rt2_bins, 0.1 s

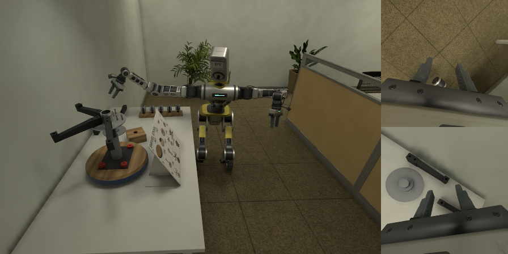R 161 -835 241, 17 -57 -81, -65 -68 34, 48. L 320 390 102, 29 0 -96, 63 -75 19, 52. Base. Camera 1638 -158 839, -86 -4 -51, -5 100 1

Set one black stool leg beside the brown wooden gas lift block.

0 128 127 126 125 142 146 145 128 128 128 128 128 128 135 128 128 128
